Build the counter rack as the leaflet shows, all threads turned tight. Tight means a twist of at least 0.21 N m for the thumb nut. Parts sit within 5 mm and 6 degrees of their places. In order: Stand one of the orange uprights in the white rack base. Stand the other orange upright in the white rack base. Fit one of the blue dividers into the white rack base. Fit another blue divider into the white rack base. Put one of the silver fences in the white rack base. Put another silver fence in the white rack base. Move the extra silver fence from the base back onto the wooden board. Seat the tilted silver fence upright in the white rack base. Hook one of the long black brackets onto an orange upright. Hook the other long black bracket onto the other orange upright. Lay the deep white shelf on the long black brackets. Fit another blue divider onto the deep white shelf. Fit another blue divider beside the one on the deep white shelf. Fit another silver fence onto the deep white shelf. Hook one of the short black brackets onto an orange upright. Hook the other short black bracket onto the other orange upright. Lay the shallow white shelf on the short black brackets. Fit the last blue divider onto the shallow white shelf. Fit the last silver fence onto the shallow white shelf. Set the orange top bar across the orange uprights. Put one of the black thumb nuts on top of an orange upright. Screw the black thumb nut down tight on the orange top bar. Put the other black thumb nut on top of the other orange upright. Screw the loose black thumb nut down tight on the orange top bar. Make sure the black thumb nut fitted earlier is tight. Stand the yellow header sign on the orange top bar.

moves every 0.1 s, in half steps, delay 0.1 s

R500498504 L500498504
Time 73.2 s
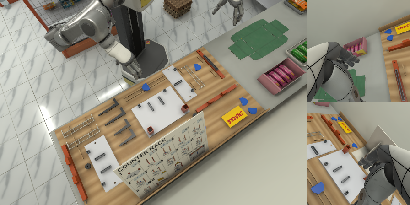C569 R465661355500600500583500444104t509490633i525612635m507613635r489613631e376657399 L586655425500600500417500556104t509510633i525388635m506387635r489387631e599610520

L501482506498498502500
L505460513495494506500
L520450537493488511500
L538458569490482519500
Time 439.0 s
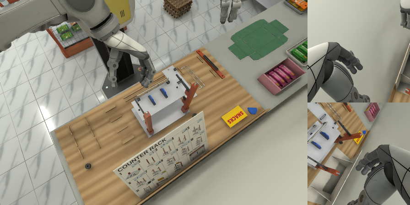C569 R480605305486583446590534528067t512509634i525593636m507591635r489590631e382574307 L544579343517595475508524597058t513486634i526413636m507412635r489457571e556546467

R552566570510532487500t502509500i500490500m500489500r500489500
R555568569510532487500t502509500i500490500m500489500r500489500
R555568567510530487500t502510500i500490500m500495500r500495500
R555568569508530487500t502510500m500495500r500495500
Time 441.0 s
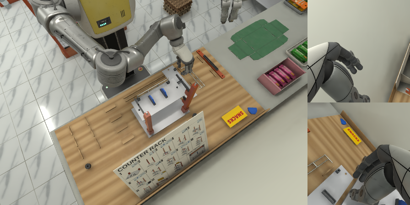C569 R532685369492599493570501429024t515531634i525571635m506571635r489571631e458622327 L544579343517595474508525597058t513486634i526413636m507412635r489457571e556546467

R498588502507522489500
R496572502505516493500
R494554499502510496500
R496536500
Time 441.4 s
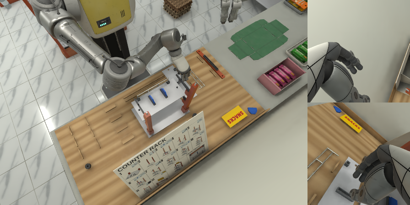C569 R534705371498600499556500417024t515531634i525571635m506571635r489571631e458637331 L544579343517595474508525597058t513486634i526413636m507412635r489457571e556546467

R498518500500500498500
R498504502
hold
hold
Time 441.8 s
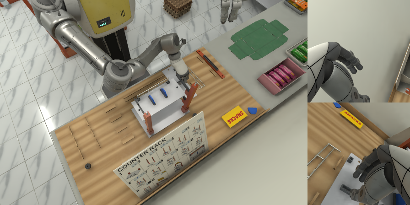C569 R534712371500600500553500415024t515531634i525571635m506571635r489571631e457641331 L544579343517595474508525597058t513486634i526413636m507412635r489457571e556546467

hold
hold
R496498500
hold
hold
R498498500
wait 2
R494514499
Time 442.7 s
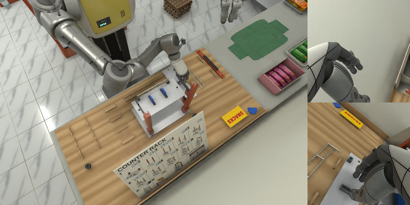C569 R533712371500600500553500415024t515531634i525571635m506571635r489571631e457641331 L544579343517595474508525597058t513486634i526413636m507412635r489457571e556546467

R492532499e498514504
R492540499e499516506
R494538499
R496532502
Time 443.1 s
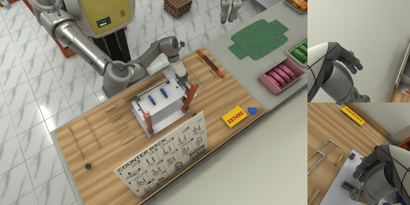C569 R533717370500600500553500415024t515531634i525571635m506571635r489571631e457643332 L544579343517595474508525597058t513486634i526413636m507412635r489457571e556546467

R498520500
hold
hold
hold
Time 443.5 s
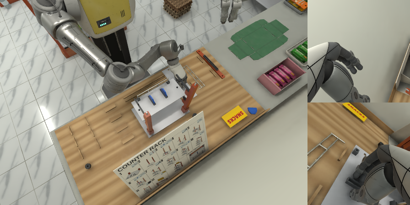C569 R532722370500600500553500415024t515531634i525571635m506571635r489571631e456646333 L544579343517595474508525597058t513486634i526413636m507412635r489457571e556546467

hold
R498500502
hold
R496500502
hold
